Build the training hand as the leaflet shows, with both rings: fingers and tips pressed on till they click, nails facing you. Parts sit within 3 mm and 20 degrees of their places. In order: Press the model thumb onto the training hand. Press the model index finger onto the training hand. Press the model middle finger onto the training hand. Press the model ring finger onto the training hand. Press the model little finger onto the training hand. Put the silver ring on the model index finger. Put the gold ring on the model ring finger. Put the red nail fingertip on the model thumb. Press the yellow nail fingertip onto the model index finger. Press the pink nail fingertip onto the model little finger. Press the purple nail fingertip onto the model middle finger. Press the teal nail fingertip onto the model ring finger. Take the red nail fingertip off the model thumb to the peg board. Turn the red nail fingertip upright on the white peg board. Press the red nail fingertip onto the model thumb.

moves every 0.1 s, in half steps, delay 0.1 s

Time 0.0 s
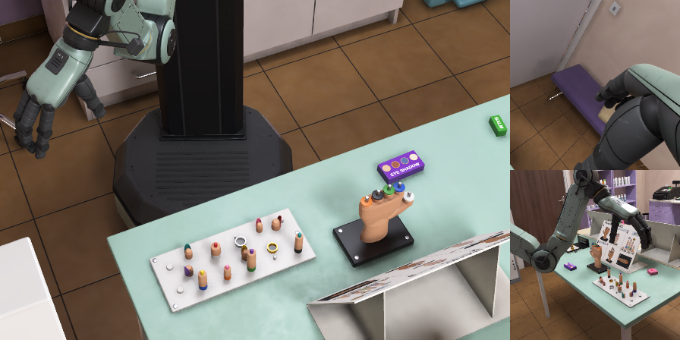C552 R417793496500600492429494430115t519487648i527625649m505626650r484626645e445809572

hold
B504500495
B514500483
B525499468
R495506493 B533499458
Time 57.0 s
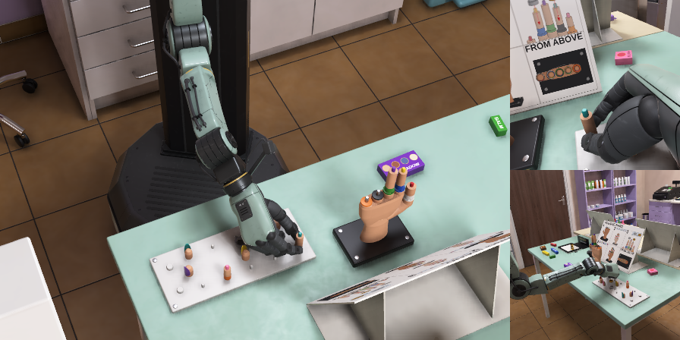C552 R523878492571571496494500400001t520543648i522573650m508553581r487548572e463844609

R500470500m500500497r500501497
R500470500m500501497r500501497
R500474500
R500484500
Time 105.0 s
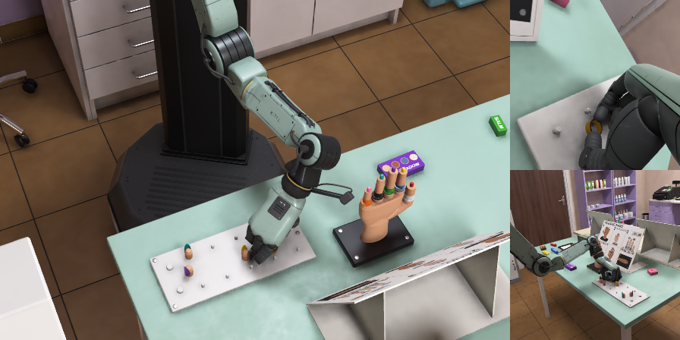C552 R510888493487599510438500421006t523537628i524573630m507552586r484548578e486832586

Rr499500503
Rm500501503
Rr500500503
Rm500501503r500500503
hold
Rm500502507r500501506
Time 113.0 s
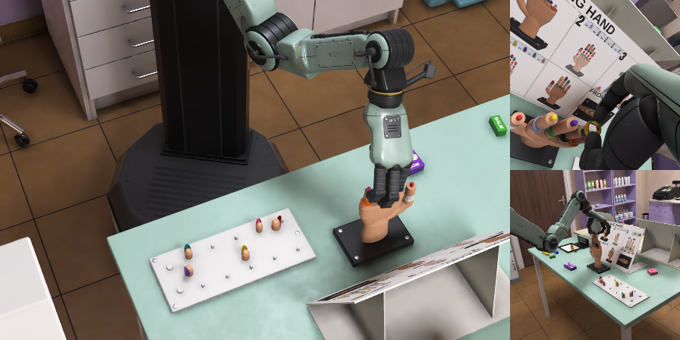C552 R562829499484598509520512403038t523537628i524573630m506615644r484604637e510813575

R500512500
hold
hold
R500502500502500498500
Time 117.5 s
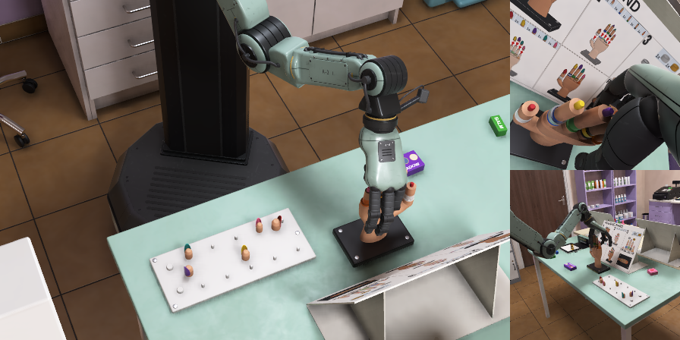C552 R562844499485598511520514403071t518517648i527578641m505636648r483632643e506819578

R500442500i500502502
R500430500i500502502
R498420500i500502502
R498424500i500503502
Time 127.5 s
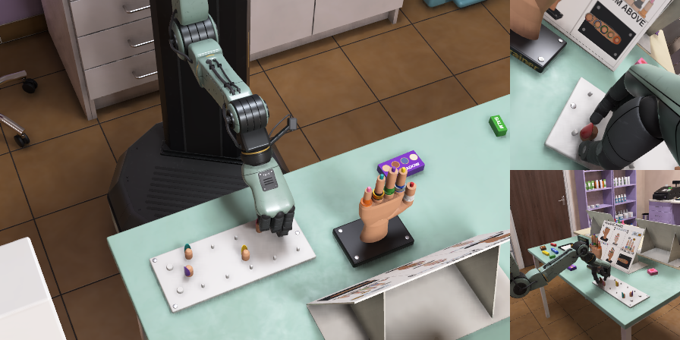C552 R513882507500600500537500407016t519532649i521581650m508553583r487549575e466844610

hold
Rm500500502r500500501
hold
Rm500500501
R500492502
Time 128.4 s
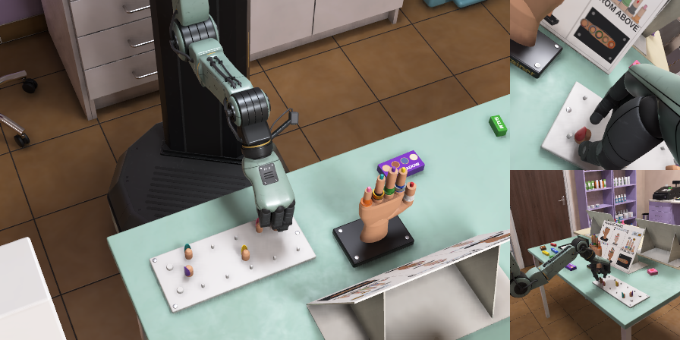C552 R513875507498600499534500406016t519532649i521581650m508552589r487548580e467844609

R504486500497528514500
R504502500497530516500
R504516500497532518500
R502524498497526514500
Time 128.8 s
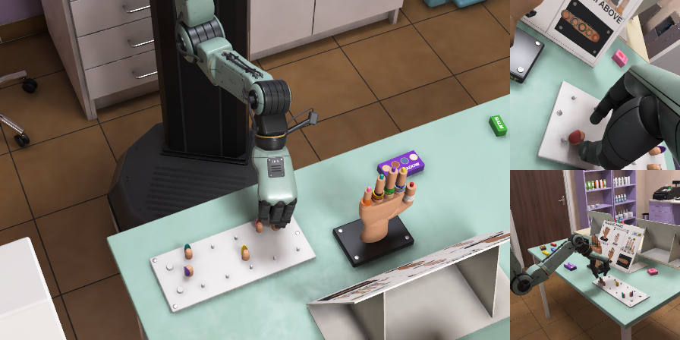C552 R513874507489599499514500401016t519532649i521581650m508552589r487548580e470843608

R502528498500516508500
R500530500500508504500
R500526500500502502500
R500518502
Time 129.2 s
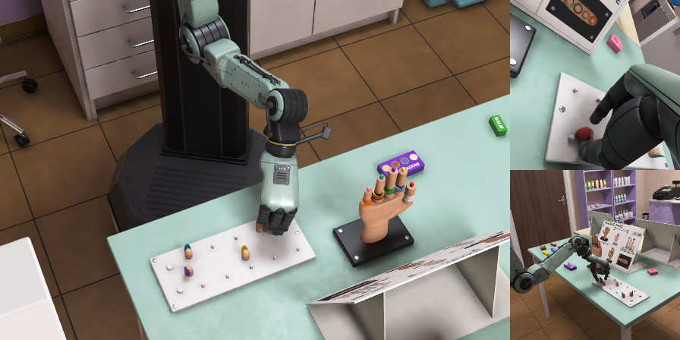C552 R513881507483599500503500400016t519532649i521581650m508552589r487548580e472843607

R500508502
hold
R500500500
hold
Rt500503500i500495500
Rt500505500i500494500
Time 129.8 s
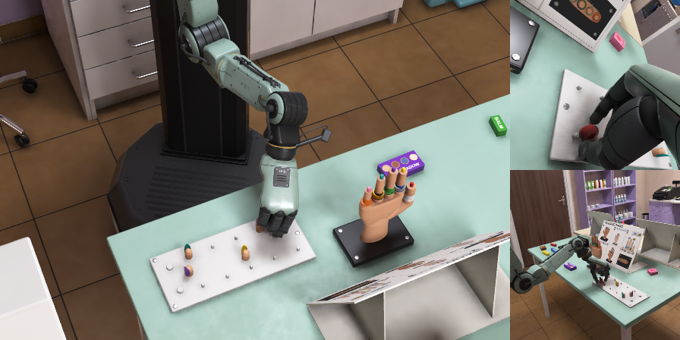C552 R513882507483599500503500400016t519532649i521581650m508552589r487548580e472843608

Rt500505500i500494500
Rt500504500i501493500
Rt500504500i501494500
Rt500501500i500498500
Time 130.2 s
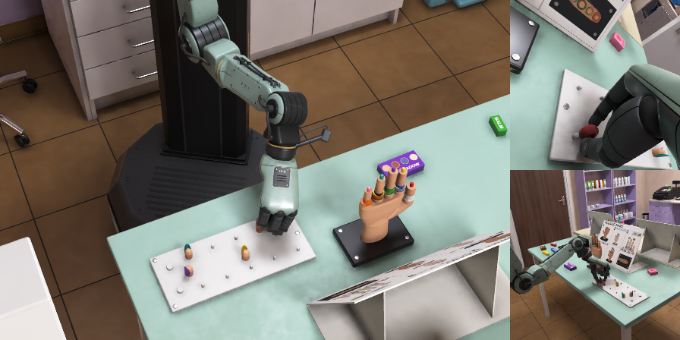C552 R513882507483599500503500400007t519537649i521574651m508552590r487548580e472843608

Rt501504499i501495498m500500499r500500499
Rt501509497i501490496m500500496r500500497
Rt501513496i502487495r500500496
Ri502488496m500500496
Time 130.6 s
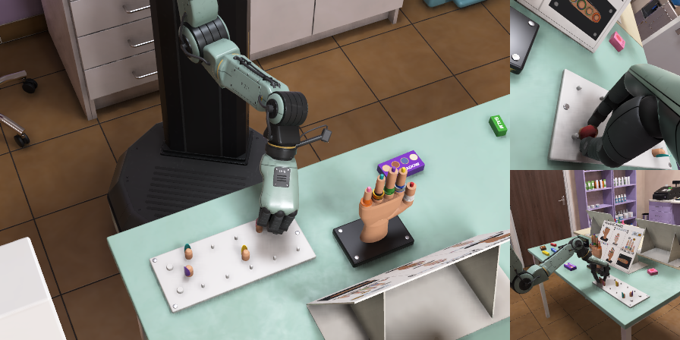C552 R513882507483599500503500400005t520537649i521571650m508552587r487548578e472843608

R500498500t501511497i501490497m500500496r500500497
R500494500t501507499i501494499m500500496r500500497
R500488500t502505499i501495499m500500496r500500497
R500484500m500500496r500501497
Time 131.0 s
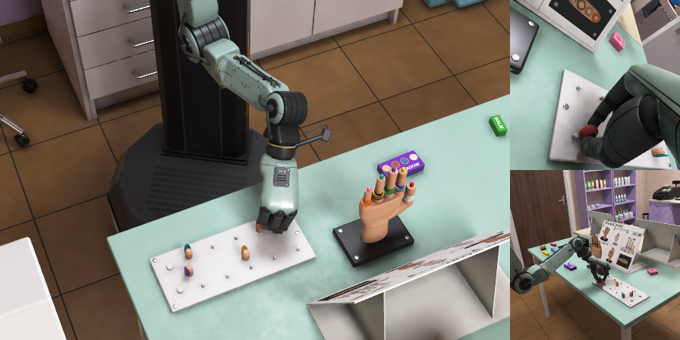C552 R513881507483599500503500400005t519538649i521572650m508553582r487548574e472843608

R500476500r500501497
R500470500m500501498r500501498
R500470500
R500472500
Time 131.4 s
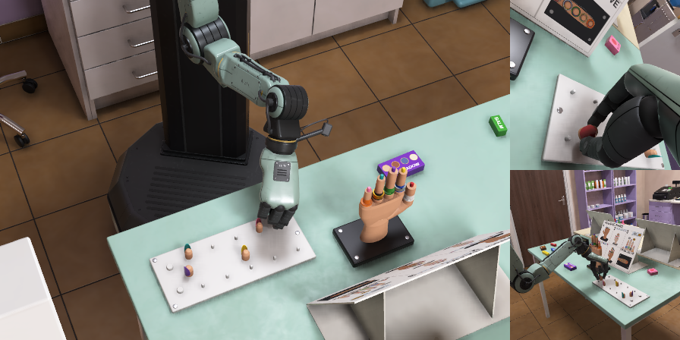C552 R513875507483599499503500400006t520537649i522572650m508553579r487549571e473842607

R500480500
hold
R500498500
hold
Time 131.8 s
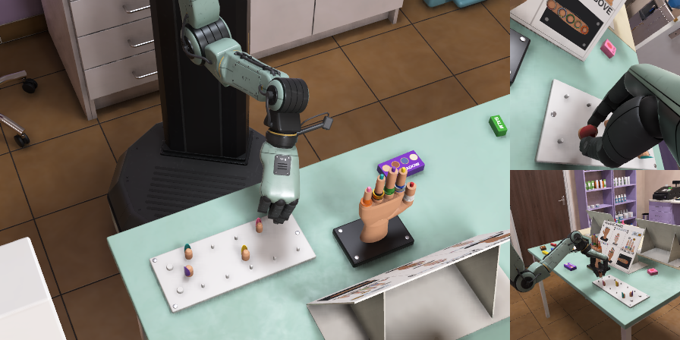C552 R513872507483599499503500400006t520537649i522572650m508554579r487550571e473842606

hold
R504484498
R510468499
R516458501
R522452501500498500500
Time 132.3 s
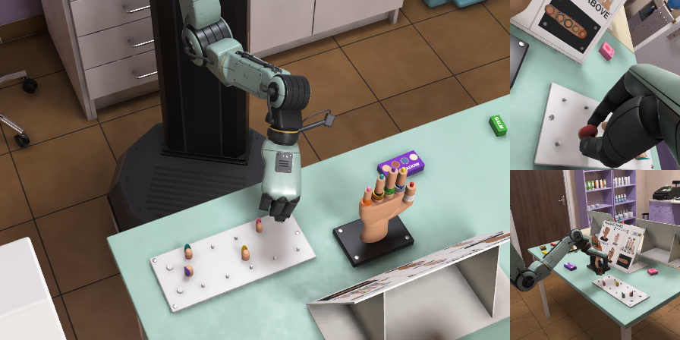C552 R514868507483599499503500400006t520537649i522572650m508554579r487550571e474842604

R528444500500492500500
R534440500502486502500
R542434500502478500500
R548432503500472500500
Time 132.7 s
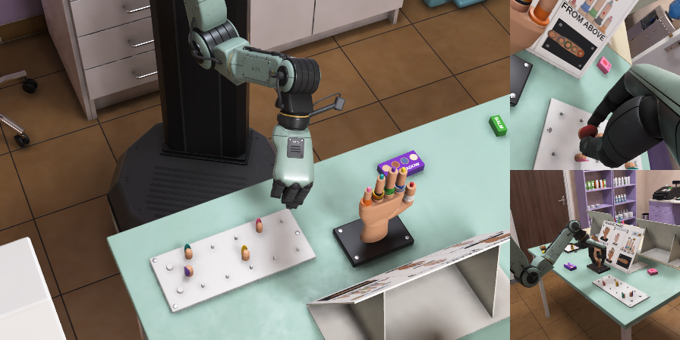C552 R522855507483598498511500401006t520537649i522572650m508554579r487550571e481838598

R548430501500468500500t500507498r500501499
R550430501500466500500
R554432501500464500500t501508498i501493498m500500499r500501499
R556436501502464500500i501492497m500500498r500501498
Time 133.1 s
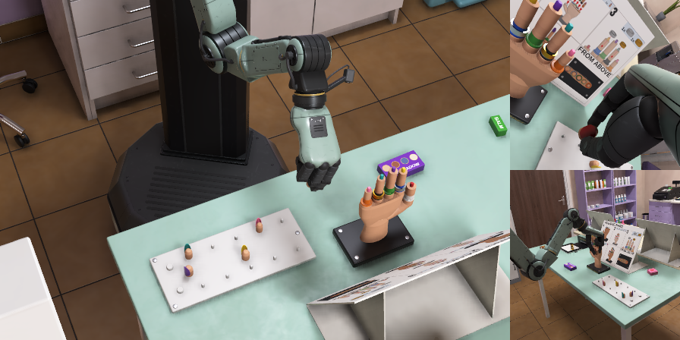C552 R533839507483598493536500407006t519538648i522572650m508554579r487550570e487834590

R556436501502466498500t502509498i501490497
R558436501500466498500t502511497i501490497m500500498
R560440501500466500500t502512497i502489497
R562442502502466500500t501511497i501490497
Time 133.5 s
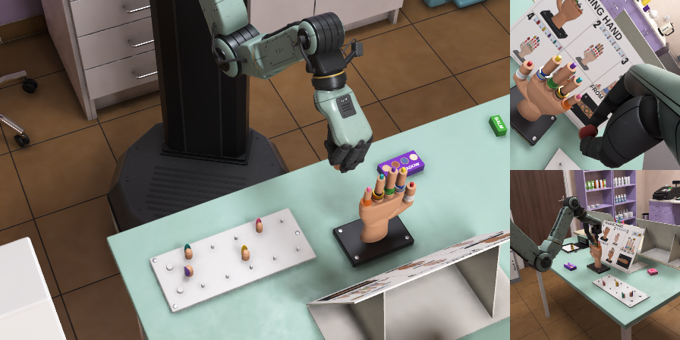C552 R546825507486598489560500420006t520538648i521572650m508554576r487551568e496826582

R566446502502464498500t502512497i502488496
R570452502500464498500
R574464502500466498500
R578478500500466498500
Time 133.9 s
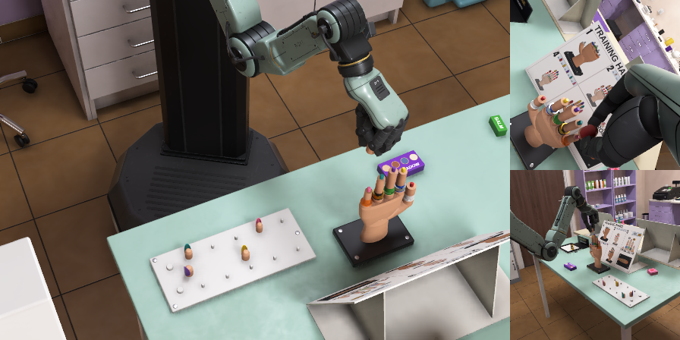C552 R559814507488598486577501437005t520538648i521571650m508554576r487551568e502819576

R576508500500466498500
R568536502500468498500
R548554501500470498500
R530564500500472498500
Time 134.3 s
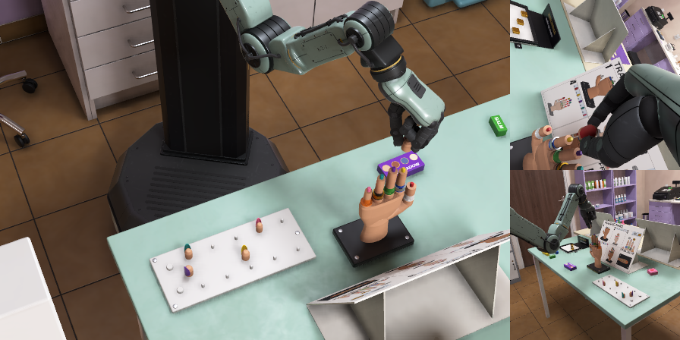C552 R576815508492598484591501459005t520538648i521571650m508554576r487551568e508814573

R516566501500480498500
R510562501500486496500
R506558500500492498500
R502552500500496498500
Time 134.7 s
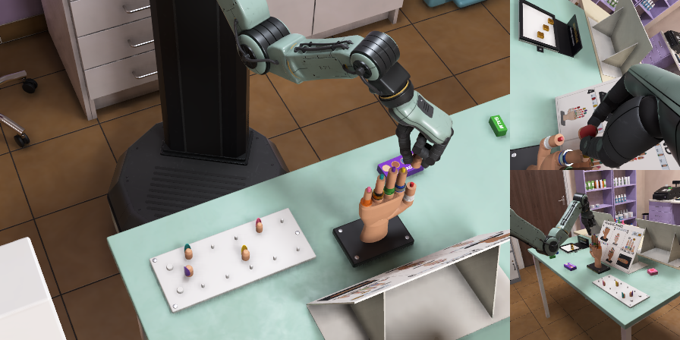C552 R582829508495598483597501475005t520538648i521571650m508554576r487551568e506816575

R500544498
R498536498
R498528500
R498522502
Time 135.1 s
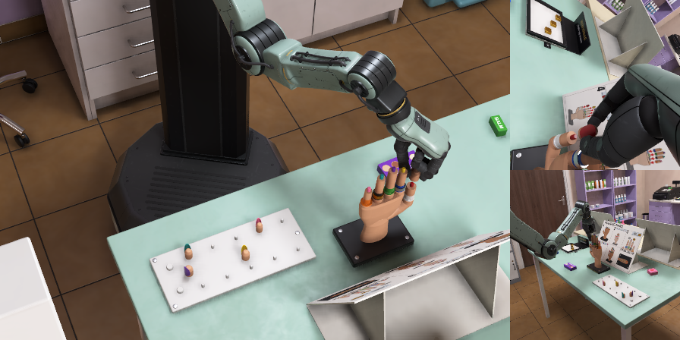C552 R582839508496599484597500477005t520538648i521572650m508554576r487551568e503820577

R500512500
hold
hold
R500514498t502514496i502486495
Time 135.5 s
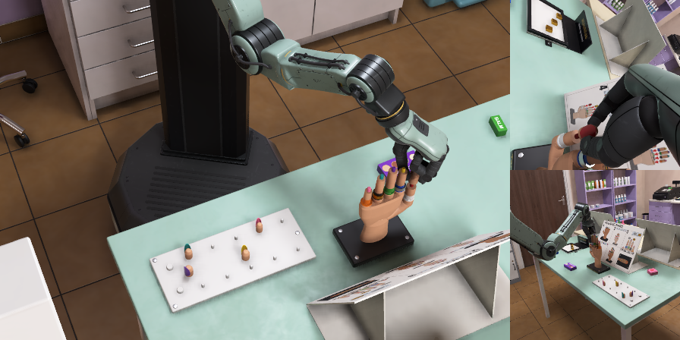C552 R582840508496598483597500477005t520538648i521572650m508554576r487551568e503820578

R500518498t501515496i502485495
R498522498i502484495
R498526498
R498528496i503483494
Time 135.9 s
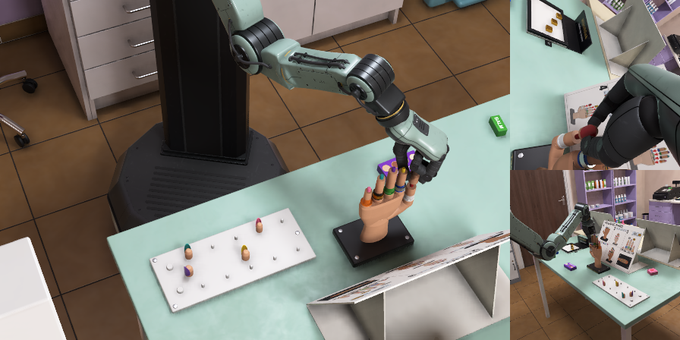C552 R582841508496598483597500477005t519539648i521572650m508554576r487551568e503820578

R498532496t502515496
R498536494
R498538494
hold
